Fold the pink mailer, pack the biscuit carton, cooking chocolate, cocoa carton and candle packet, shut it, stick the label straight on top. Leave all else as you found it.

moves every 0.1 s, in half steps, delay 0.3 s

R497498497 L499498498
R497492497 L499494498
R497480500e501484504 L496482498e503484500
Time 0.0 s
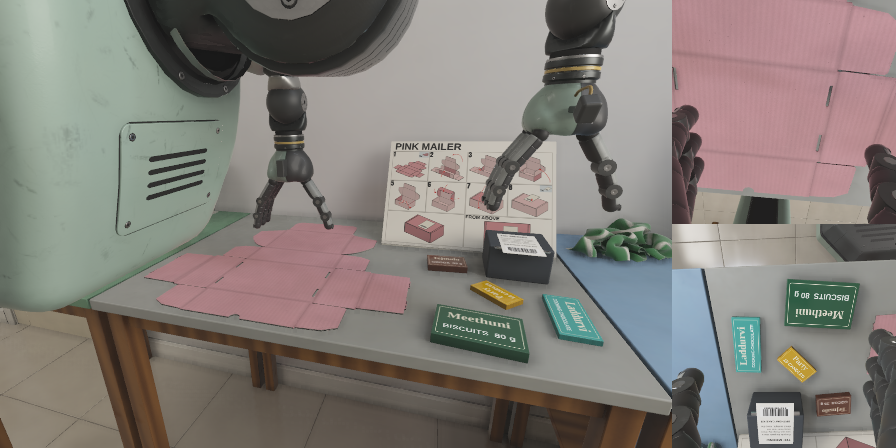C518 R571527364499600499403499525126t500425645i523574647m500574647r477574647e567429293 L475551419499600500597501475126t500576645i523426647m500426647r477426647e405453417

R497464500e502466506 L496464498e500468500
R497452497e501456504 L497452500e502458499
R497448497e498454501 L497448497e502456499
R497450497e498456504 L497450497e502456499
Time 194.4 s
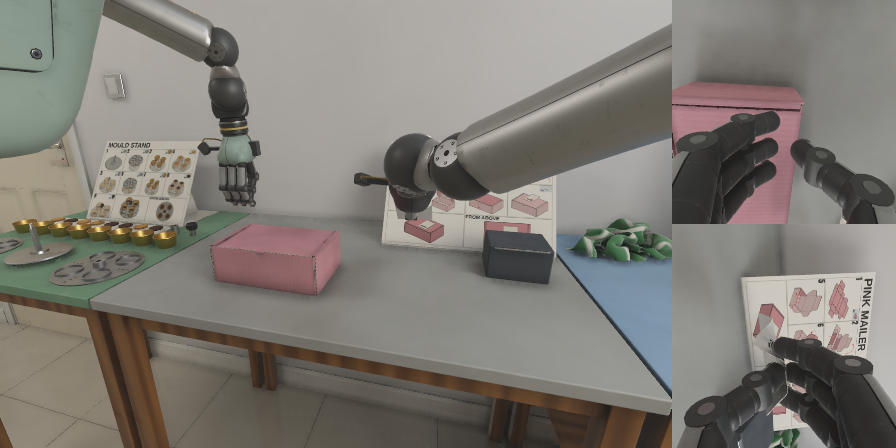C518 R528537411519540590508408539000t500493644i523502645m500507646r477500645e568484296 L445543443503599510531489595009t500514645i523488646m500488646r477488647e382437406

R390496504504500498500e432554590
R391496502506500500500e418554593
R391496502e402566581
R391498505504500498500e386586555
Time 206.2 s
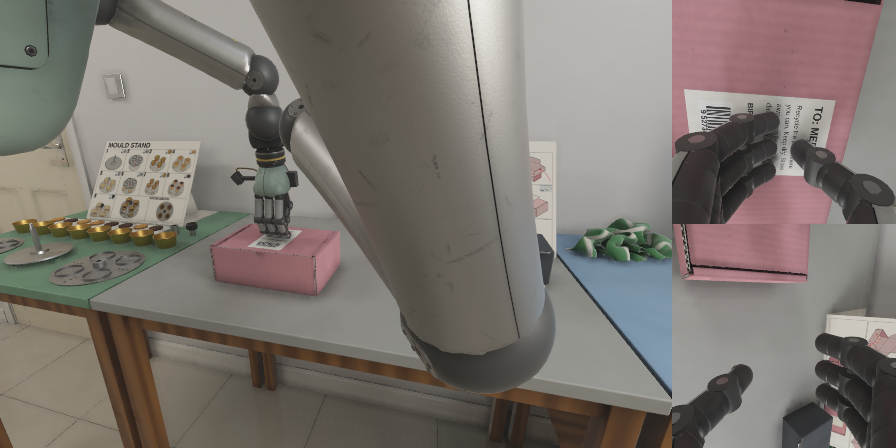C518 R511538401511581557516441579049t500465645i523533647m500533646r477533647e522532302 L466558429503599510531489595010t500515645i523487646m500487646r477487646e402448404

Re499498504 L491490472
L494506478
L497520489
L498518496
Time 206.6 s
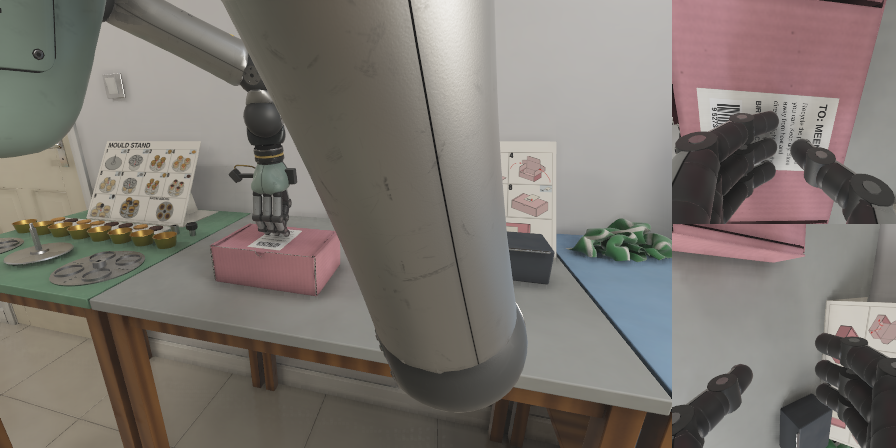C518 R517538401512581557516441579049t500465645i523533647m500533646r477533647e517534300 L465556426503599510531489595010t500515645i523486647m500487647r477487646e399446405

L499506499
L497496497
L496486493
L494484483
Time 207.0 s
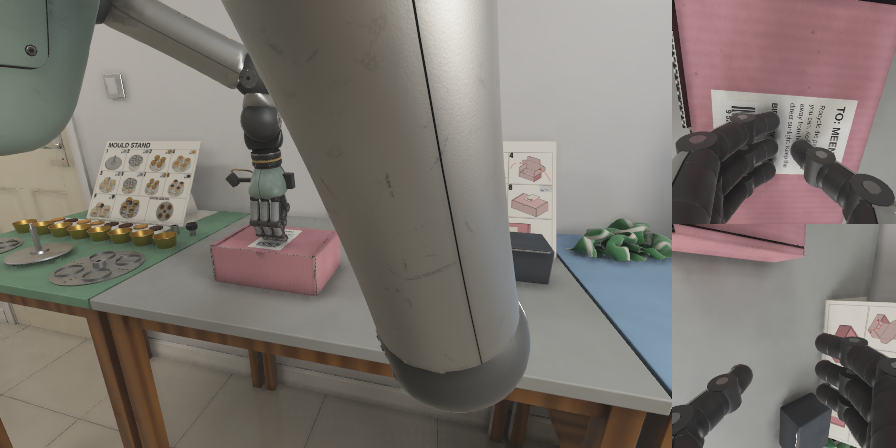C518 R516538401512581558516441579049t500465645i523533647m500533646r477533647e517534300 L465558424503599510531489595009t500515645i523487646m500488646r477487646e400448405

L492490476
L494506480e500500500
L495520490
L498518496
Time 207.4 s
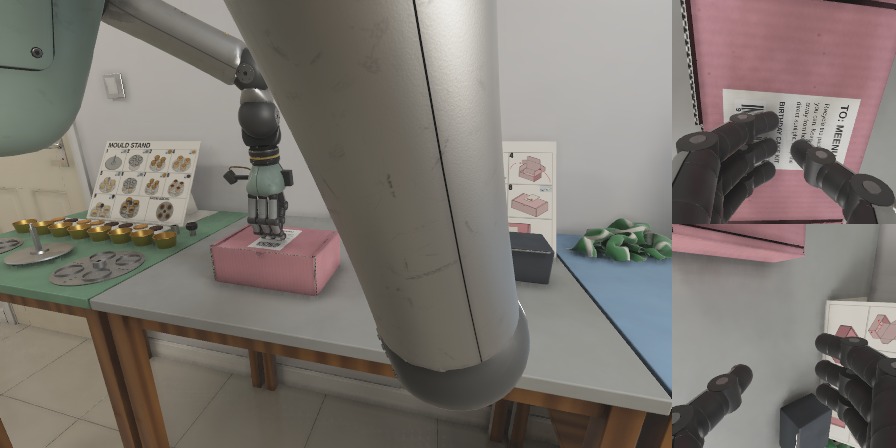C518 R516538401512581557516441579049t500465645i523533647m500533646r477533647e517534301 L464556421503599510531489595009t500515645i523487647m500487647r477487646e398446405

L499506499
L498494496
L497484492
L492484485
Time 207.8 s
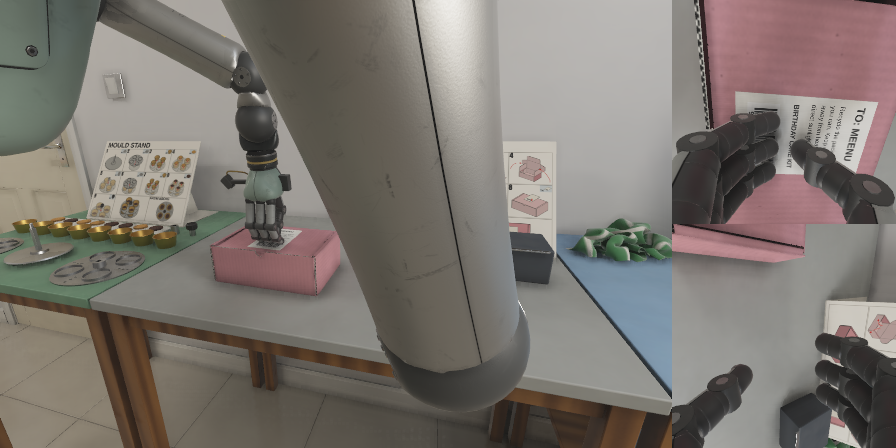C518 R516538401512581558516441579049t500465645i523533647m500533646r477533647e517534301 L464558420503599510531489595009t500515645i523488646m500488646r477487646e398447405

L491492478
L494508480
L497520489
L498518496
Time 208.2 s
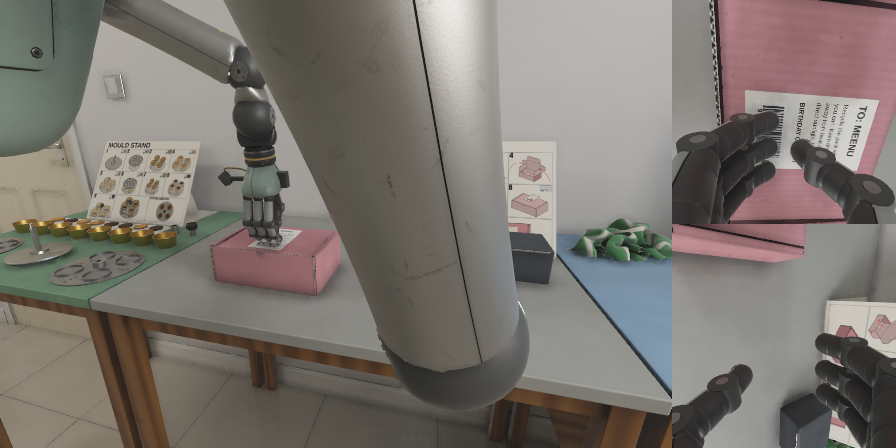C518 R516538401512581557516441579049t500465645i523533647m500533646r477533647e517534301 L463556417503599510531489595009t500515645i523487647m500487647r477487646e396445405

hold
hold
L496458502t500504500i500495500m500495500r500496500
L485412505t500507500i500490500m500490500r500491500
